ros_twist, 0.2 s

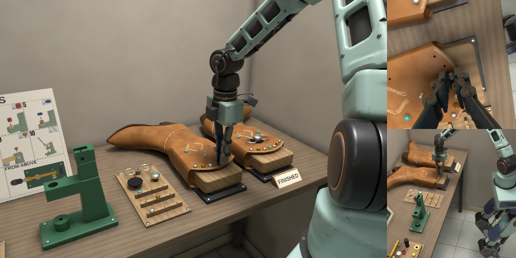R 457 -240 897, 1 -1 -100, -96 29 -1, 11. Base. Camera -23 380 1345, 63 -65 -42, -72 -69 0

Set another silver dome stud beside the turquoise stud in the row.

twist: {linear: {x: 0.000, y: 0.000, z: 0.002}, angular: {x: 0.03, y: 0.03, z: 0.00}}
gripper: {position: 0.026}
cmd_vel: {linear: {x: 0.000, y: 0.000}, angular: {z: 0.00}}
